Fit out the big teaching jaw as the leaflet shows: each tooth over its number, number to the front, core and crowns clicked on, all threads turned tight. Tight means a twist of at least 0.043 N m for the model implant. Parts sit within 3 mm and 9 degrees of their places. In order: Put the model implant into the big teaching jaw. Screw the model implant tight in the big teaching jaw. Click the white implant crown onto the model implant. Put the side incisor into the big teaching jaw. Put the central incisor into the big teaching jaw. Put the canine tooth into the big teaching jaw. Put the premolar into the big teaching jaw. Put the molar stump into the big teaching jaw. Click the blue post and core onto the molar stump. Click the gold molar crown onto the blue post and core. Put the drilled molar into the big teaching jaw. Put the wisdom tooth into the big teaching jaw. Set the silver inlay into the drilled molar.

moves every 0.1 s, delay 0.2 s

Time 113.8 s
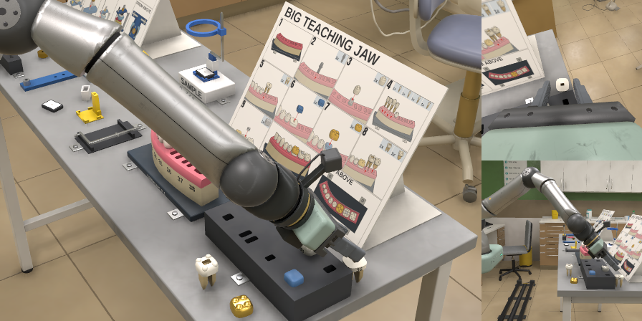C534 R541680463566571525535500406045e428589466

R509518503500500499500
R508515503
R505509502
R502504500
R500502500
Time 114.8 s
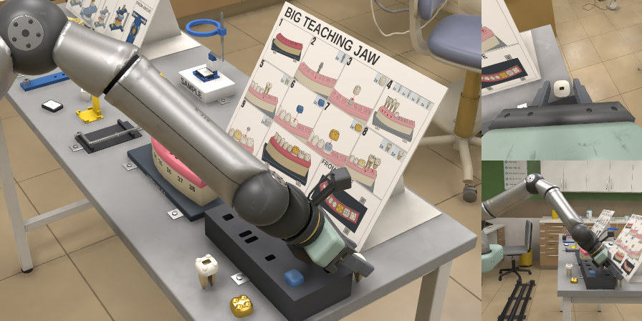C534 R545689464567570525535500406044e433597467

hold
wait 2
R500493500
R500486501
R499478503500501500500
R498473508500503499500
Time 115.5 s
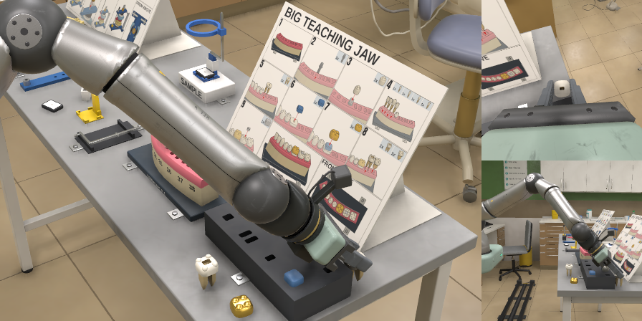C534 R545687464567570525535500406031e433596467

R493471520501508497500
R489473532503513494500
R484477538504516493500
R480481537504518495500
R476483535504518496500
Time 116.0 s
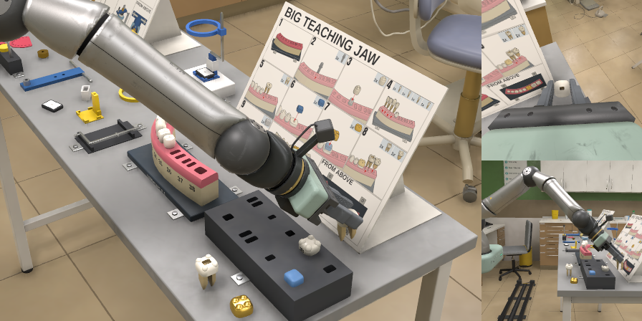C534 R541673475574565517521501402031e424587471

R474485534504518496500
R473488533504518497500
R472490532504518498500
R470491530504518499500
R468491531504518501500
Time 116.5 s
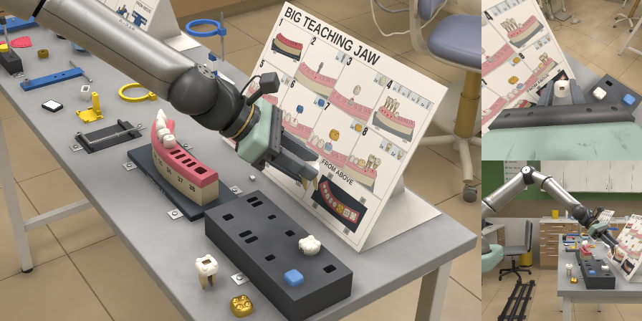C534 R527665493580559496488509401031e405583487

R467492530503518502500
R466494529503518502500
R464496529502518503500
R462497529502518505500
R460499528501518506500
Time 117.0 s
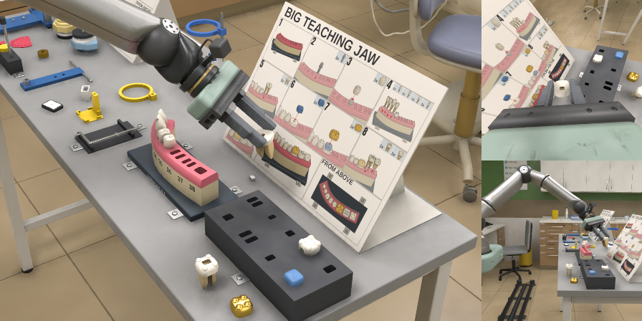C534 R508661509574562473455515412031e394580492

R458501527499518507500
R456505524498517507500
R455508520497515507500
R461508516497512507500
R471507511498509505500
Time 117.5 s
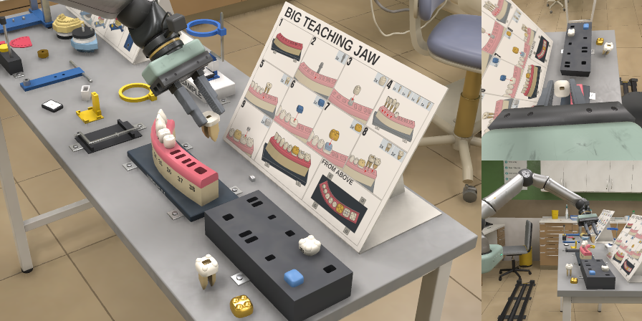C534 R485661523554569451428508431031e389584498

R482505506499505503500
R489503503499503502500
R496502502
hold
hold
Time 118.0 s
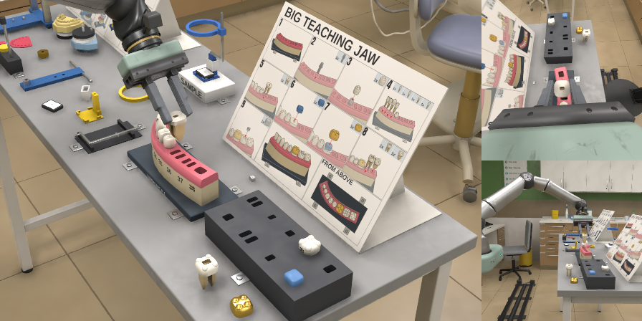C534 R472664527542571443420500440031e387588502

hold
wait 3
R500506500
R499513499
R499518499
R500520500
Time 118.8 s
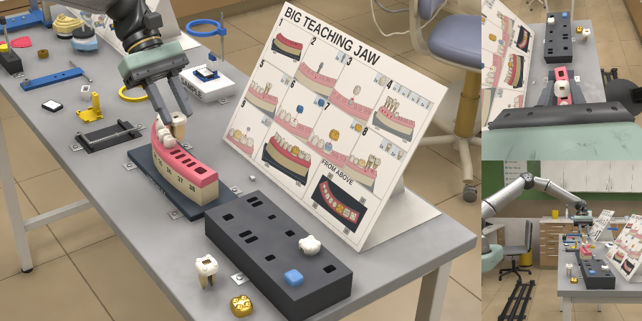C534 R472665527542571443420500440031e387588502

R500520500
R500518500
R500517500
R500517500
R500514500e499508506
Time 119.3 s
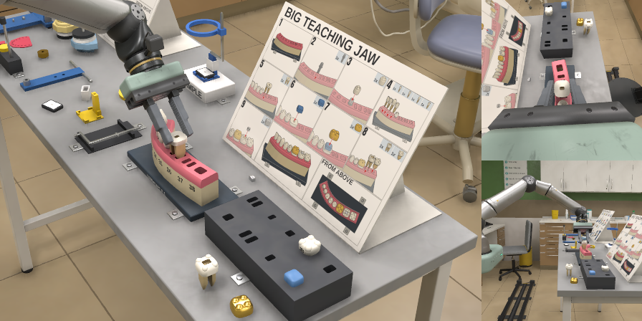C534 R472675527542571443420500440031e388593505

R500510500
hold
hold
R500501500500500501510
hold
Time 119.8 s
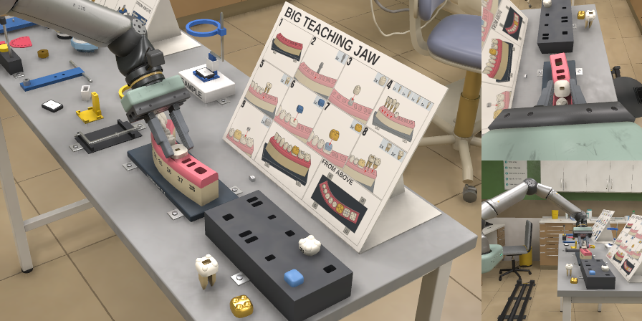C534 R472681527542571443420500440031e389596507

R500500500
hold
R500498500
R498494502
R497488504
